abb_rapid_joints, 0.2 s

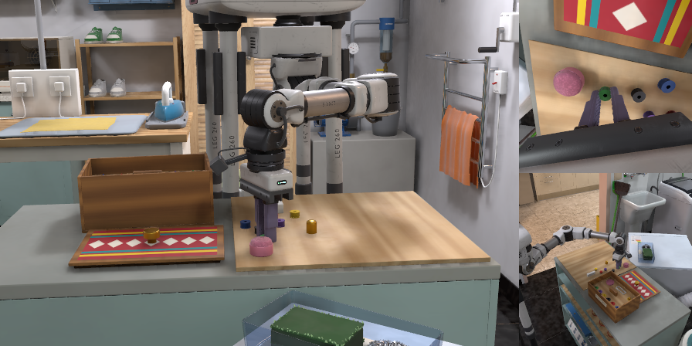R joints -16 95 90 78 84 91 14, 791 -239 24, -1 0 -100, -97 -23 1, 18. Torso joints 560. Base. Camera 1835 -526 390, -94 25 -23, 26 97 -2
MoveAbsJ [-15.8,95.3,90.2,78.1,84.4,91.0,14.5], vmax, fine, tool0;
g_MoveTo 18.4;
Set_torso [560.3];
Set_base [0.0,0.0,0.0];

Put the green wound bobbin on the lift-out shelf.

MoveAbsJ [-16.4,97.0,88.8,80.4,83.0,92.4,12.6], vmax, fine, tool0;
g_MoveTo 0.0;
